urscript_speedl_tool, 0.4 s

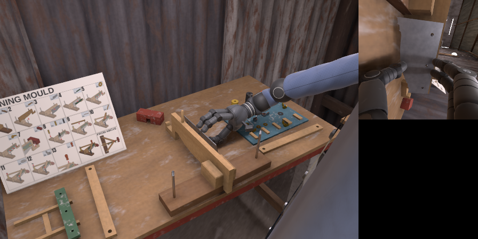R 78 702 866, -86 21 -47, -16 -98 -15, 60, tips 0 -40 177, 15 44 178, -15 42 178. Base. Camera 1593, -2 59 81, 100 3 0

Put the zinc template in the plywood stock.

speedl(in_tool([-0.004, -0.002, 0.008, 0.00, 0.00, 0.00]), a=5)
rq_move(179)
set_thumb([0.000, 0.000, 0.000])
set_index([0.000, 0.000, 0.000])
set_middle([0.000, 0.000, 0.000])
set_base([0.000, 0.000, 0.000])
